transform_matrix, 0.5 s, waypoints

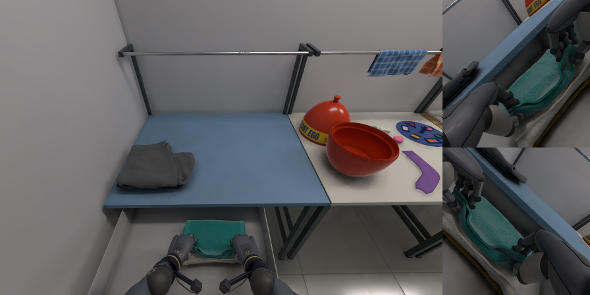R 410 -59 706, 25 7 -97, 93 25 26, 3, tips 19 41 123, 26 59 126, 4 58 126, -13 52 122, -28 54 110. L 412 113 705, 25 -8 -96, -92 28 -26, 2, tips 18 -42 122, 22 -60 126, 5 -58 125, -12 -53 122, -28 -54 109. Base. Head 0 42. Camera 134 0 1478, 74 0 -67, 0 -100 0
right matrix: -0.258 0.933 0.251 0.410 0.966 0.248 0.072 -0.059 0.006 0.261 -0.965 0.706; gripper: 0.003; thumb: 0.019 0.041 0.123; index: 0.026 0.059 0.126; middle: 0.004 0.058 0.126; ring: -0.013 0.052 0.122; little: -0.028 0.054 0.110
left matrix: -0.290 -0.923 0.253 0.412 -0.957 0.280 -0.076 0.113 -0.001 -0.264 -0.964 0.705; gripper: 0.002; thumb: 0.018 -0.042 0.122; index: 0.022 -0.060 0.126; middle: 0.005 -0.058 0.125; ring: -0.012 -0.053 0.122; little: -0.028 -0.054 0.109
base: 0.000 0.000 0.000
head: 0.000 0.734

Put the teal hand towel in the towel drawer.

right matrix: -0.259 0.933 0.249 0.408 0.966 0.249 0.072 -0.059 0.005 0.259 -0.966 0.704; gripper: 0.000; thumb: 0.019 0.070 0.108; index: 0.020 0.038 0.117; middle: 0.004 0.047 0.121; ring: -0.013 0.051 0.122; little: -0.028 0.053 0.109
left matrix: -0.291 -0.923 0.251 0.411 -0.957 0.281 -0.075 0.113 -0.001 -0.262 -0.965 0.703; gripper: 0.000; thumb: 0.019 -0.069 0.108; index: 0.020 -0.038 0.117; middle: 0.005 -0.048 0.120; ring: -0.012 -0.052 0.122; little: -0.027 -0.055 0.109
